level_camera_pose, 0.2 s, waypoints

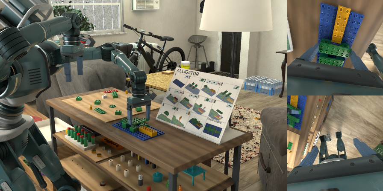R -274 263 1242, 0 100 0, -18 0 -98, 110. L -28 533 1464, 0 100 0, -78 0 -62, 95. Base. Camera 590, 0 27 96, 100 1 0
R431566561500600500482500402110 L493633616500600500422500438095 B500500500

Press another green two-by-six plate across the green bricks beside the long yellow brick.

R431566560 L493633616500600500422500438085
